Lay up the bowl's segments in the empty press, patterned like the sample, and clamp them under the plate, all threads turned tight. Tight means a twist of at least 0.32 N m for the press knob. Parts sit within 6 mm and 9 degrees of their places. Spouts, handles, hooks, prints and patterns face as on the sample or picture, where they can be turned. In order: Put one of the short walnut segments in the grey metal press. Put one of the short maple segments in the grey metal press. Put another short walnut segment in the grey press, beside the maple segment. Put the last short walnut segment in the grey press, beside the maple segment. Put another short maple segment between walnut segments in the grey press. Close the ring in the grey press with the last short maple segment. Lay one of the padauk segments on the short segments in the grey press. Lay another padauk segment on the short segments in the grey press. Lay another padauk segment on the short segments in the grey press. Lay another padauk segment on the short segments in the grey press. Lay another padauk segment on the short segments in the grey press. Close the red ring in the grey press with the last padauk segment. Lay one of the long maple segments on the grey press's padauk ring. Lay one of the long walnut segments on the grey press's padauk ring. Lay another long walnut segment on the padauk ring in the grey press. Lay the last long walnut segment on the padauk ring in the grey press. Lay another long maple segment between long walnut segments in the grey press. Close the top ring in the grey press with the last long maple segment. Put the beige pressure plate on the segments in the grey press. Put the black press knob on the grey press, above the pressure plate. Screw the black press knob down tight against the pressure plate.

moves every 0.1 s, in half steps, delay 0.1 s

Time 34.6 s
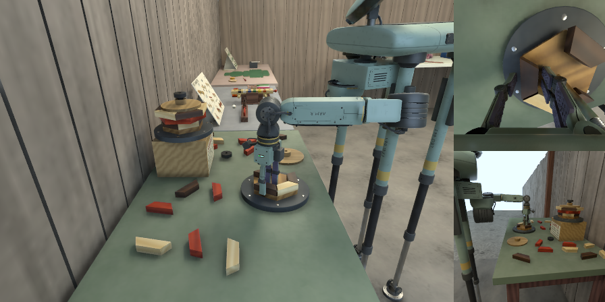C524 R525617440500600500557500582047e615555429

R500486500
R500462500
R489440506500496500500
R467430515500492500500
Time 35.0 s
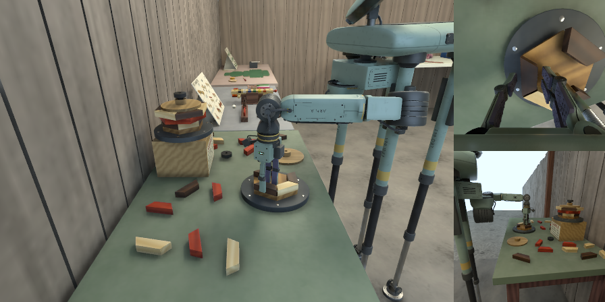C524 R525611440500600500556500583047e614552430

R452426533500490500500
R453430554500488500500
R456434572500488500500e441474513
R462446580500488500500e440490510
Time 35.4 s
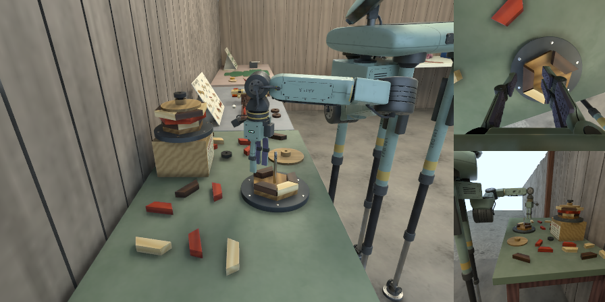C524 R515595449500600500549500587047e602544433

R465456590500486500500e440482516
R468462593500486500500e442474522
R470466599500488500500e434492518
R470472599500488500500e431496521
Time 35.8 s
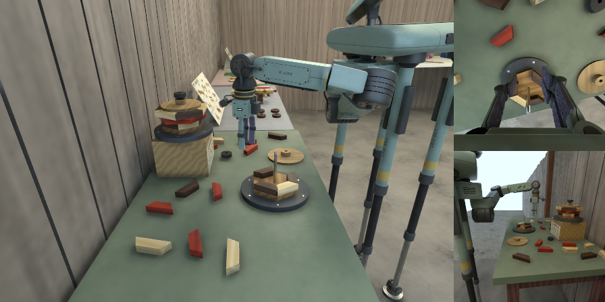C524 R508585469500600500540500592047e588541436

R470480599500488500500e434488529
R469482601502488499500e425500529
R467486604503488501500e423500534
R466492600501488502500e430488543
